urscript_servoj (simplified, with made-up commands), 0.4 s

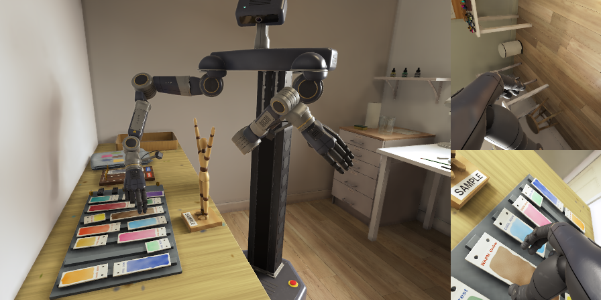R joints 56 85 -137 81 -19 19 89, 468 -257 47, 2 2 -100, 58 82 3, 56, tips 15 11 124, 24 83 125, 6 82 125, -10 40 66, -21 39 60. L joints -69 46 81 135 -96 -93 -35, 199 341 276, -70 29 -65, -58 -76 29, 96, tips 15 12 123, 21 -106 124, 4 -106 125, -13 -107 122, -28 -104 102. Torso joints 606. Base. Camera 1071 516 533, -80 -53 -27, -55 83 1
right: servoj([0.9830, 1.4810, -2.3995, 1.4095, -0.3239, 0.3278, 1.5449])
right: rq_move(106)
right: set_thumb([0.015, 0.011, 0.124])
right: set_index([0.024, 0.083, 0.125])
right: set_middle([0.006, 0.082, 0.125])
right: set_ring([-0.010, 0.040, 0.066])
right: set_little([-0.021, 0.039, 0.060])
left: servoj([-1.2066, 0.8060, 1.4168, 2.3580, -1.6699, -1.6192, -0.6139])
left: rq_move(0)
left: set_thumb([0.015, 0.012, 0.123])
left: set_index([0.021, -0.106, 0.124])
left: set_middle([0.004, -0.106, 0.125])
left: set_ring([-0.013, -0.107, 0.122])
left: set_little([-0.028, -0.104, 0.102])
set_torso([0.606])
set_base([0.000, 0.000, 0.0000])

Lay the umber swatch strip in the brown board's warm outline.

right: servoj([0.9784, 1.4290, -2.3976, 1.3561, -0.3297, 0.3368, 1.5188])
right: set_thumb([0.015, 0.012, 0.124])
right: set_index([0.024, 0.082, 0.125])
right: set_middle([0.007, 0.083, 0.126])
right: set_little([-0.021, 0.039, 0.059])
set_base([0.000, 0.000, 0.0003])
